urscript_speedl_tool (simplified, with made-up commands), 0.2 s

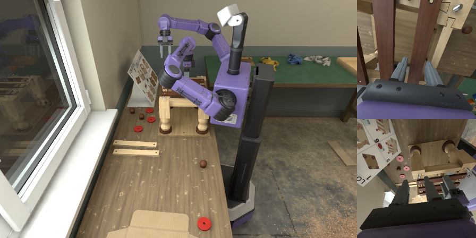R -83 556 1428, 1 90 -43, 100 0 3, 40. L 48 641 1285, 0 100 0, 1 0 100, 46. Base. Camera 897, 0 60 80, 100 0 0

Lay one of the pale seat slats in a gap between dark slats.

right: speedl(in_tool([0.000, 0.000, 0.000, 0.00, 0.00, 0.00]), a=5)
right: rq_move(146)
left: speedl(in_tool([0.138, -0.118, -0.074, -0.01, -0.02, 0.05]), a=5)
left: rq_move(130)
set_base([0.000, 0.000, 0.00])
